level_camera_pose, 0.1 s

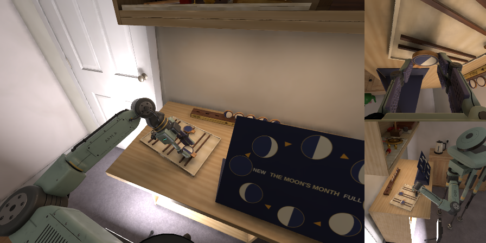R 20 450 382, 62 78 -4, 17 -9 98, 48. Base. Camera 512, 0 63 78, 100 0 0
R505612345562578496517491598048 B500500500

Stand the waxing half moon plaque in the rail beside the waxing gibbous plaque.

R511609354557582506533471590039
